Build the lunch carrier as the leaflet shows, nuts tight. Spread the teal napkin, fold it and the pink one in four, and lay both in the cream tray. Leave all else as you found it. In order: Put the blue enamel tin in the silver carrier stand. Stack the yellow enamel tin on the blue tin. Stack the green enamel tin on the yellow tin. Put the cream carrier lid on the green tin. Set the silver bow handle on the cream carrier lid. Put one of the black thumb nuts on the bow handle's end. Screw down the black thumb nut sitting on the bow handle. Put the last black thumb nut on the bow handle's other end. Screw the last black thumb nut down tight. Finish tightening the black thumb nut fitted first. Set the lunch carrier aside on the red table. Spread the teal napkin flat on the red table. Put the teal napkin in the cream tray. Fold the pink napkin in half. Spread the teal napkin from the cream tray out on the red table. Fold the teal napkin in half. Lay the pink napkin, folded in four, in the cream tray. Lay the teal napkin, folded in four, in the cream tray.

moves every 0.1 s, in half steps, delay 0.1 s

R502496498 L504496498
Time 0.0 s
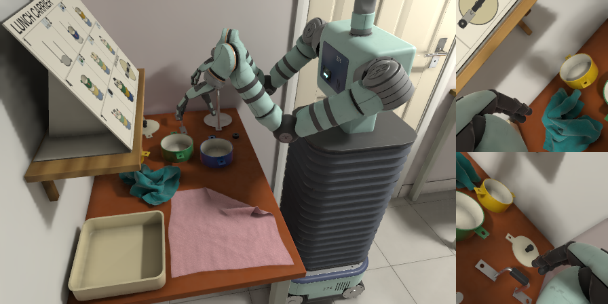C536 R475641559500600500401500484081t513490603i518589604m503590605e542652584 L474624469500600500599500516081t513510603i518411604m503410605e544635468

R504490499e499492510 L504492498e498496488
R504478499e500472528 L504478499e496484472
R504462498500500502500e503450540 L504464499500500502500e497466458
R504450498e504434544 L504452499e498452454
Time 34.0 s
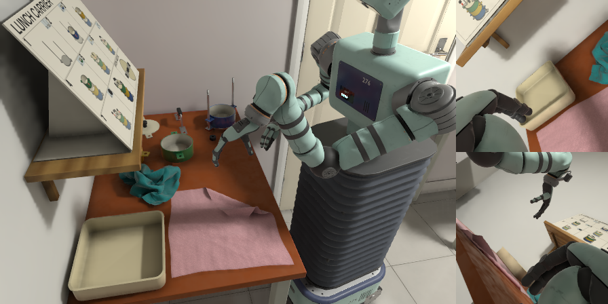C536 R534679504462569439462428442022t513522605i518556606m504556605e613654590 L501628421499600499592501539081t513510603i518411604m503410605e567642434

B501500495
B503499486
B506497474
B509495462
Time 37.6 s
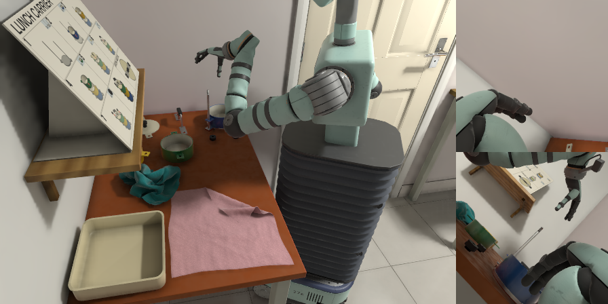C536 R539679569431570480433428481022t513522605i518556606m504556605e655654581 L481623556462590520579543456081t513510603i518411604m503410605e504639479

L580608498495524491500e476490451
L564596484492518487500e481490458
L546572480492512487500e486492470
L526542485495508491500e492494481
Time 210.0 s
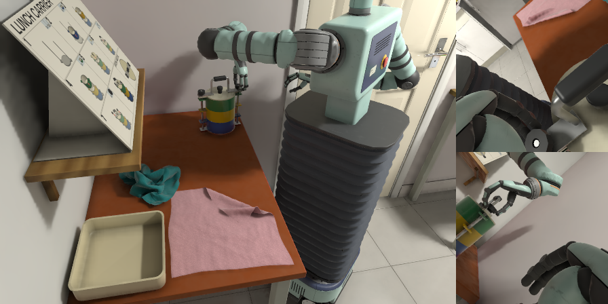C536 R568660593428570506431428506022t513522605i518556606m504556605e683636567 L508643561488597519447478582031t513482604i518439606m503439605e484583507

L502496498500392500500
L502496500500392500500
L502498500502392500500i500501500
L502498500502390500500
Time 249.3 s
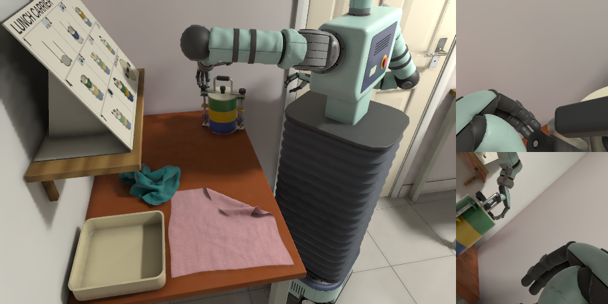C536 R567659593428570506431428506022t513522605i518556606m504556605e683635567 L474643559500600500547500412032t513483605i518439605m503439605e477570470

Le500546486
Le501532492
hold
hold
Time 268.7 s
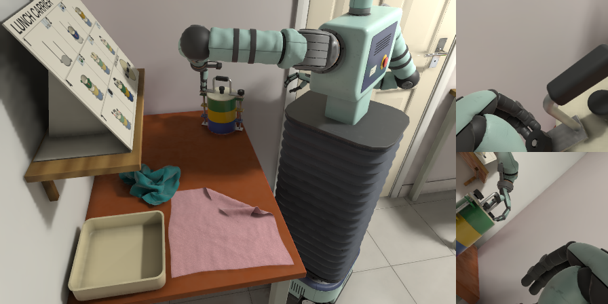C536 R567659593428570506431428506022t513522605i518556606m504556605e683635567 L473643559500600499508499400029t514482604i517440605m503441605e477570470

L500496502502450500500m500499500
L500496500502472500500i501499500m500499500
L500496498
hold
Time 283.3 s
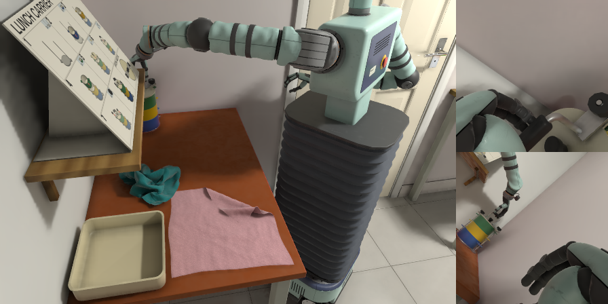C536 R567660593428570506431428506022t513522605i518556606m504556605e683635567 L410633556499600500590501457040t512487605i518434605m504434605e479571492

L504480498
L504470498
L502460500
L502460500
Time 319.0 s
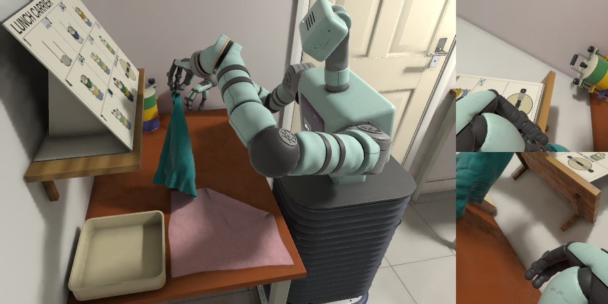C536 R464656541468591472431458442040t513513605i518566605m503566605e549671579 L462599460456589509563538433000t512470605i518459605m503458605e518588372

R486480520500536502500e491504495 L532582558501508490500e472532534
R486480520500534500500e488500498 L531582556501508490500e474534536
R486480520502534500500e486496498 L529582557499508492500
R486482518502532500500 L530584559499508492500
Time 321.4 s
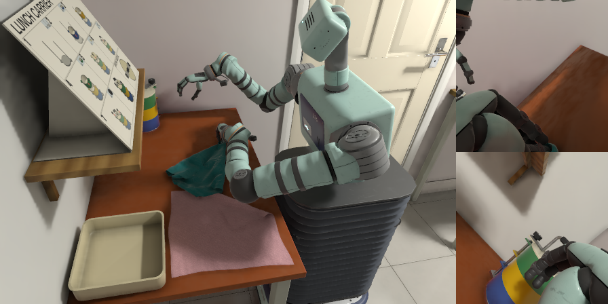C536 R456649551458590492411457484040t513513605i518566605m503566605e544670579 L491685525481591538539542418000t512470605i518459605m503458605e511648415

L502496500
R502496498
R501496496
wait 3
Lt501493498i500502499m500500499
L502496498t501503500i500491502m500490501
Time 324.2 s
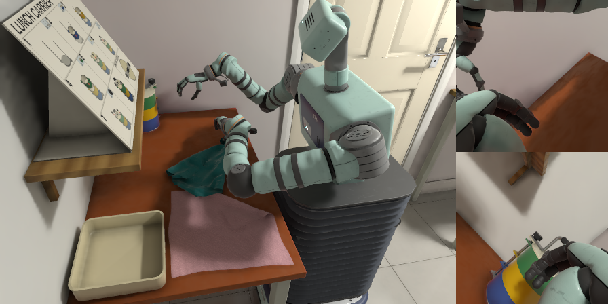C536 R456649551458590492411457484040t513513605i518566605m503566605e544670579 L491675525481591538539542418043t513490605i518434605m503434605e509643415

L502472500
hold
hold
L504496498
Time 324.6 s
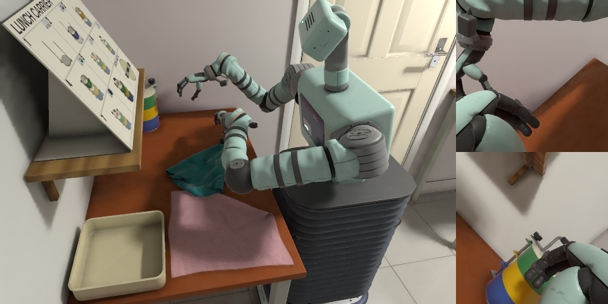C536 R456649551458590492411457484040t513513605i518566605m503566605e544670579 L491671525481591538539542418040t513487605i518434605m503434605e507639415

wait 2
B496502501
B487508502
B478513504
B475515504
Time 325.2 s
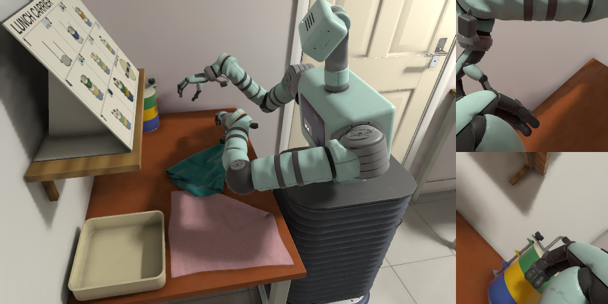C536 R457650550459591492411458483040t513513605i518566605m503566605e546670578 L493671524482591538540542418040t513487605i518434605m503434605e510639413

B483510503
hold
hold
hold
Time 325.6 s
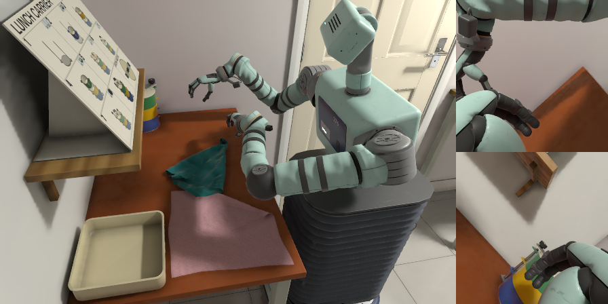C536 R468648545457590492412457482040t513513605i518566605m503566605e553670574 L503669519480590538540543419040t513487605i518434605m503434605e518639410

hold
hold
hold
hold
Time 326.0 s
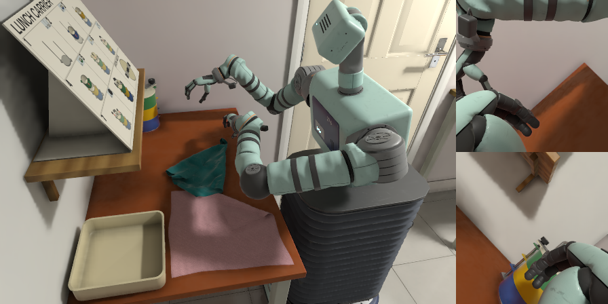C536 R465649546458590491411457483040t513513605i518566605m503566605e553670575 L501671520481591538540542419040t513487605i518434605m503434605e518639410

hold
hold
hold
R496500488502494498500 L492496483498496498500
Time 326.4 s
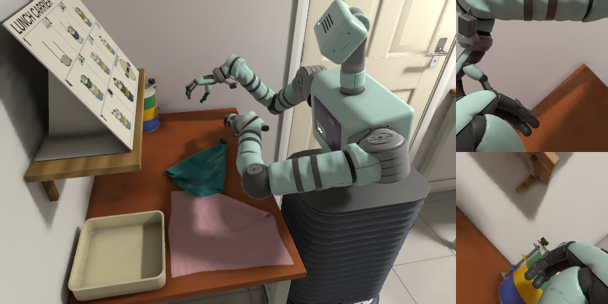C536 R465650546458590491411457483040t513513605i518566605m503566605e553670574 L501671520481591538540542419040t513487605i518434605m503434605e518639410

R485510478503488494500 L476496467493492495500
R473520465507484491500 L455498449489488491500
R468526456509478489500 L441498435487484490500
R480530452508474487500 L436498425484482488500
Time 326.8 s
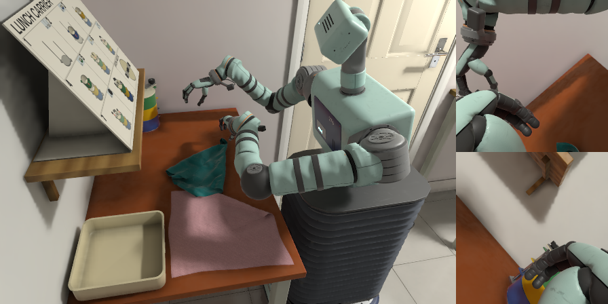C536 R462653541463592491411462475040t513513605i518566605m503566605e549669574 L495671513483593532546537419040t513487605i518434605m503434605e517636406

R500534452508472485500e475494493 L434496424484482488500
R524534455510470485500e492496499 L434496424484480488500
R543532460510470485500e507496507 L434498422482480488500
R558528468508472485500 L432498422482480488500
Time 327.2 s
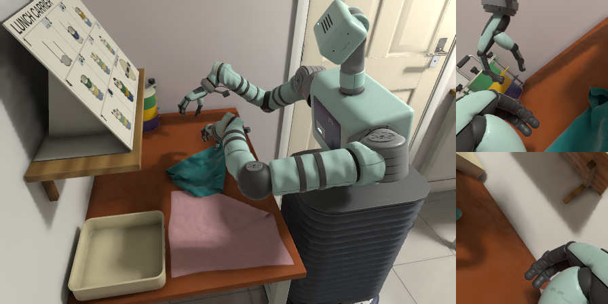C536 R461661531475597491415474454040t513513605i518566605m503566605e544667574 L480671496488597520560523424040t513487605i518434605m503434605e515627397

R567524475508472485500 L432498424484480488500
R572520481510472485500 L436498427484482488500
R572518483510472483500e521484522 L443498433485484490500
R569516485508472483500 L457498449489488493500
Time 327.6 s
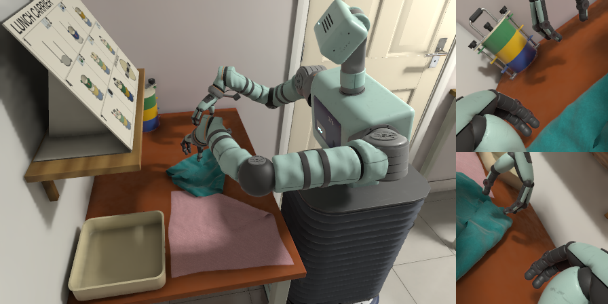C536 R473667526486599494424486437040t513513605i518566605m503566605e549664578 L467672481495600508571509431040t513487605i518434605m503434605e515620393

R563514488506476485500 L471496465494492497500
R549510492505482489500 L488496483496496499500
R531506494503488494500
R516502496501494496500
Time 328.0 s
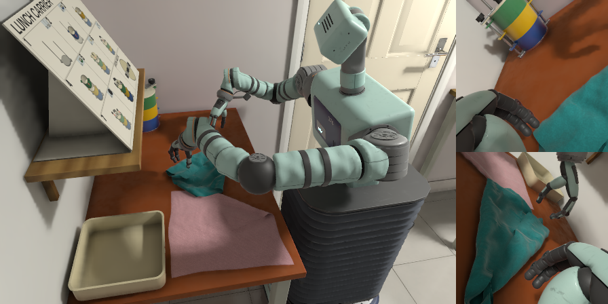C536 R489671524498600499437498422040t513513605i518566605m503566605e554661582 L459672471500600500577500436040t513487605i518434605m503434605e515618393

hold
hold
hold
R505512493 L502510498
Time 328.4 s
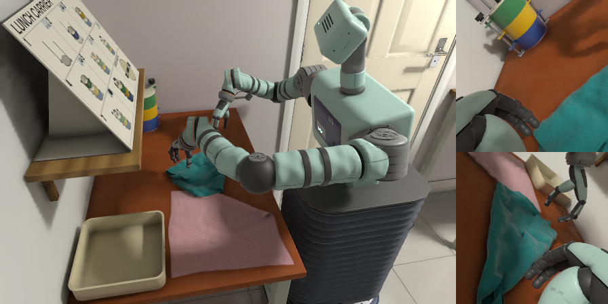C536 R490672523500600500439500421040t513513605i518566605m503566605e554660583 L459672471500600500577500436040t513487605i518434605m503434605e515618393

R507530489e510532481 L502524498
R507542489e517540474 L502536498500498500500
R507546491e519538475 L504540499
R505538493502500502500e518530480 L504534499
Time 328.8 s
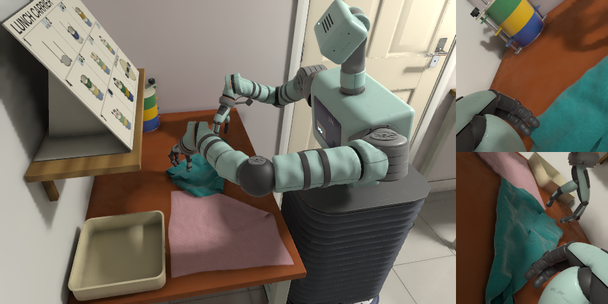C536 R491678522500600500439500421040t513513605i518566605m503566605e557666580 L459677471500600500577500437040t513487605i518434605m503434605e515621393

R504528498e512522484 L504528498
R502518498 L502518498
R502514498 L502514500
L502506500
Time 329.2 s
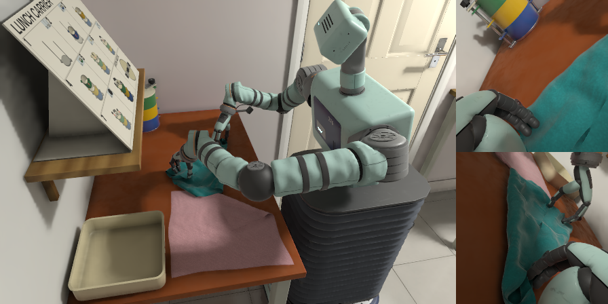C536 R492686521500600500439500421040t513513605i518566605m503566605e560671576 L459684471500600500577500437040t513487605i518434605m503434605e515625394

hold
R502500500
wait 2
Rt500502500i499499501m500499501 Lt500499500i500501500m500501500
Rt500506500i500495500m500495500 Lt500495500i500505500m500505500
hold
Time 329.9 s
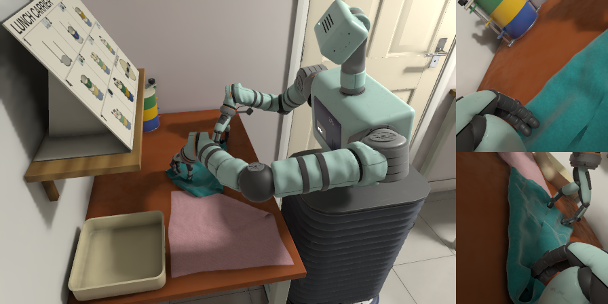C536 R492686521499600500439500421039t513514605i518565605m503565605e561671576 L459685471500600500577500437040t513487605i518435605m503434605e515626395

Rt500505500i500495500m500495500 Lt500495500i500505500m500505500
Rt500504500i500495500m500495500 Lt500495500i500505500m500505500
Rt500504500m500495500 Lt500495500i500505500m500505500
Rt500504500i500495500m500495500 Lt500495500i500505500m500505500
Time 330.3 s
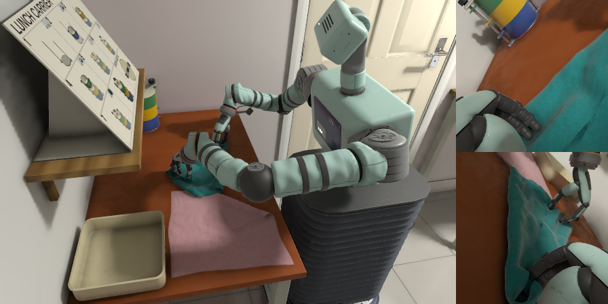C536 R491686521499600500439500421028t513519605i518560605m503559605e561671576 L459685471500600500577500437028t513481605i518441605m503441605e515626395

Rt500504500i500495500m500495500 Lt500494500i500505500m500505500
Rt500504500m500495500 Lt499495500i500505500m500505500
Rt500504500i500495500m500495500 Lt499495500i500505500m500505500
Rt500504500i500495500m500495500 Lt500494500i500506500m500505500
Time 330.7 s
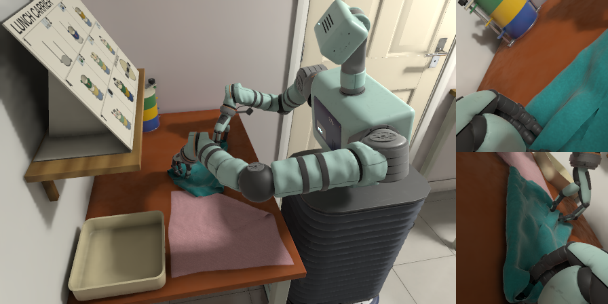C536 R491686521499600500439500421019t513524605i518556605m503554605e561671576 L459685471500600500577500437016t513475605i518447606m503447605e515626395

Rt500505500m500495500 Lt500494500i500506500m500505500
Rt500505500i500496500m500495500 Lt500494500i500506500m500505500
Rt499505500i500496500m500495500 Lt500494500i500506500m500506500
Rt499505500i500496500m500495500 Lt500493499i500506499m500506499
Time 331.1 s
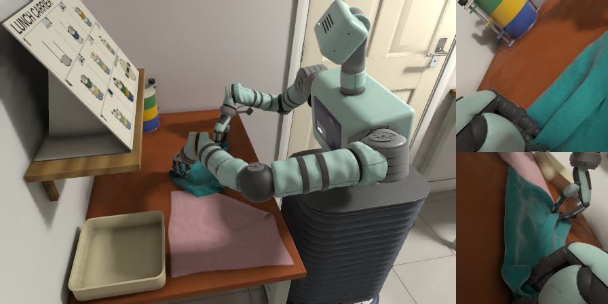C536 R491686521500600500439500421008t513529605i518551605m503548605e561671576 L459685471500600500577500437004t513469605i518453606m503452606e515626395

Rt500505500i500496500m500494500 Lt500493499i500507498m500506499
Rt500506500i500496500m500494500 Lt500492499i500507498m500506500
Rt500506499i500495500m500499499 Lt500496499i499502500
Rt500508499i500495500 Lt500494498i499503499m500503499
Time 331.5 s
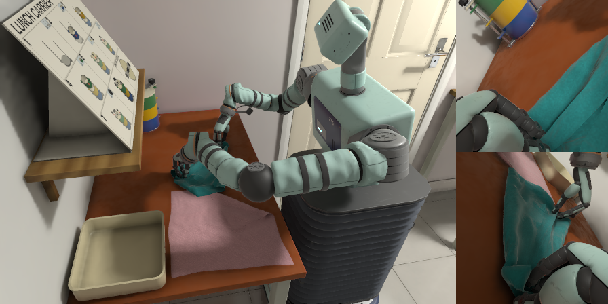C536 R491686521499600500439500421001t513532606i518547606m503544606e561671576 L459685471500600500577500437000t513468606i519456606m503457606e515626395

Rt500503499i500494499 Lt500489497i499506498m500503498
Rt500506498i500497499m501497499 Lt501487497i499507498m500503498
Rt500509497i499494498m501494499
hold
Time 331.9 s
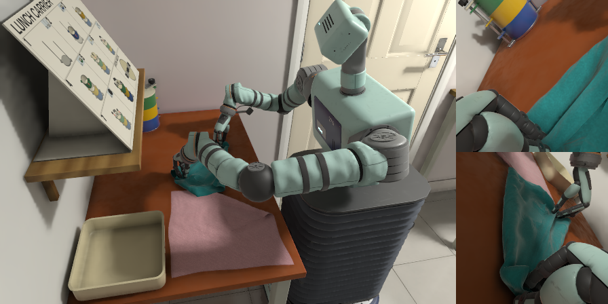C536 R491686521500600500439500421001t513533605i518546606m503546606e561671576 L459685471500600500577500437000t513468606i518456606m503458606e515626395

hold
Rt500510497 Lt501487496i499508497m501505498
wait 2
R502488500 L502486498
R502474500 L502470498500500502500
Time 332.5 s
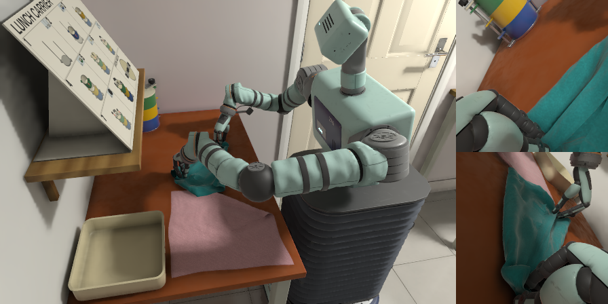C536 R492686521500600500439500421000t513533606i518545606m504544606e561671576 L459685471500600500577500437000t513468606i518456606m503458606e515626395

R502460500 L504458499e498472496
R504454498 L504452498500500502500
R504458498 L504458498500500502500
R504468499 L504468499500500502500
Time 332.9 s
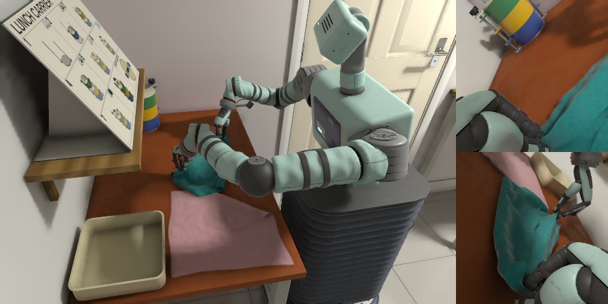C536 R492678521500600501439500421000t513533606i518546606m504544606e557666580 L459676471498600500577501437000t513468606i518455606m503458606e515621393

R502482500e490496501 L504482499
hold
hold
hold
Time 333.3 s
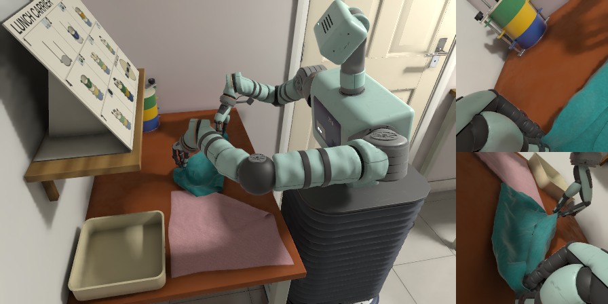C536 R492675521500600500439500421000t513533606i518546606m504544606e555664581 L459674471498600500577502437000t513468606i518455606m503458606e515619393

hold
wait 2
R490480501498500502500 L500488500501498504500
R474462505496498502500 L496476501501496508500
R459442509497496504500 L494464503502494512500
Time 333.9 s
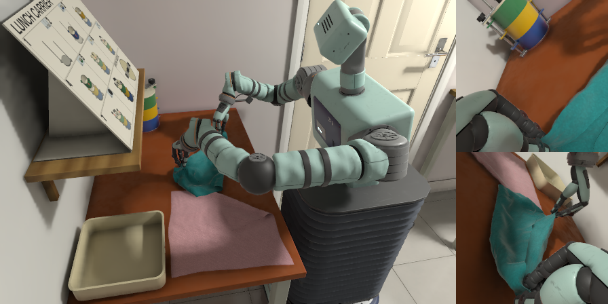C536 R490673522499600500439499421000t513533606i518546606m504544606e554663581 L458672471496600500578503438000t513468606i518455606m503458606e515618393

R447426511495496509500e444466501 L493454505502494516500
R439418512493496509500e439464496 L491448505502492518500
R437414514493496509500e439458496 L493446507504492518500
R437412514493494511500e438456492 L493446507504492516500
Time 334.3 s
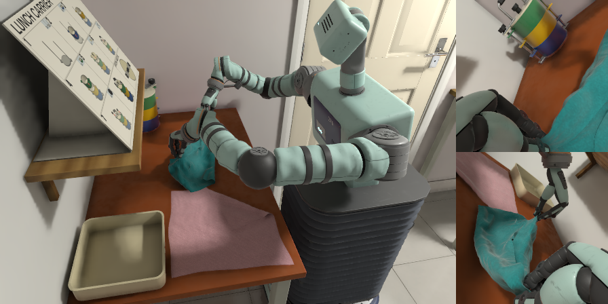C536 R477657524494600495442493419000t513533606i518546606m504544606e543655582 L456662472484599501580513442000t513468606i518456606m503458606e515614392

R437412514493494511500e440456487 L491448507504490516500
R437412514493496509500e442452485 L491448509504490516500
R439414514493496509500e443452481 L496448513504490514500
R441412516495496509500e443452477 L496448515505488511500
